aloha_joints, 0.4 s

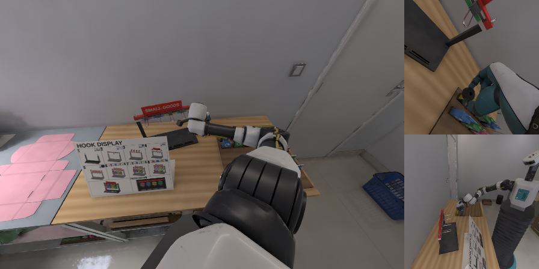R joints -12 62 111 22 -90 56, 344 -556 185, -30 -21 -93, 71 -70 -7, 13, tips 15 28 124, 16 66 125, 7 45 63, -10 43 56, -22 42 51. Torso joints 449. Base. Head -56 46. Camera 36 -73 732, 39 -57 -72, -82 -57 0
[-0.201, 1.087, 1.943, 0.380, -1.574, 0.979, 0.13, 0.015, 0.028, 0.124, 0.016, 0.066, 0.125, 0.007, 0.045, 0.063, -0.010, 0.043, 0.056, -0.022, 0.042, 0.051, 0.449, 0.000, 0.000, 0.000, -0.970, 0.802]

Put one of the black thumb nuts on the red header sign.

[0.167, 1.074, 1.672, 0.586, -1.379, 0.351, 0.00, 0.016, 0.038, 0.121, 0.017, 0.056, 0.122, 0.007, 0.045, 0.063, -0.010, 0.043, 0.056, -0.022, 0.042, 0.051, 0.449, 0.000, 0.000, 0.000, -0.968, 0.801]
